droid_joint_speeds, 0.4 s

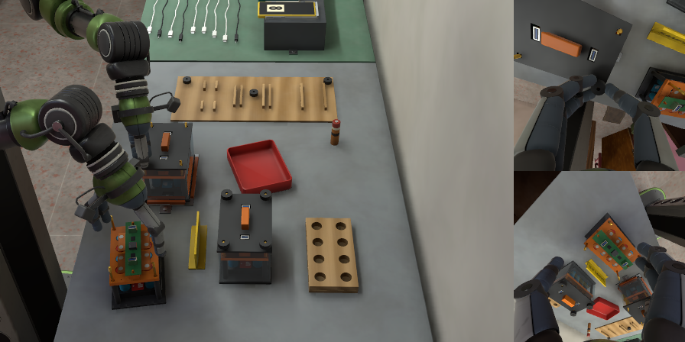R joints -7 -28 138 -18 -74 -153, 338 -221 173, 0 0 -100, -94 34 0, 106, tips 0 -62 145, 12 61 146, -12 61 147. L joints -41 -24 127 16 -69 154, 278 16 124, -2 3 -100, 42 -91 -3, 10, tips 0 15 145, 12 -12 146, -12 -12 146. Torso joints 783. Base. Camera 685 -898 1004, -14 71 -69, 98 19 0

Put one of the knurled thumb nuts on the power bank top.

[0.00, 0.00, 0.00, 0.00, 0.00, 0.00, 0.16, 0.000, 0.000, 0.000, 0.000, 0.000, 0.000, 0.000, 0.000, 0.000, 0.00, 0.00, -0.03, 0.01, 0.03, -0.01, 1.00, 0.000, 0.009, 0.004, 0.000, -0.005, 0.002, 0.000, -0.007, 0.005, 0.000, 0.000, 0.000, 0.000]
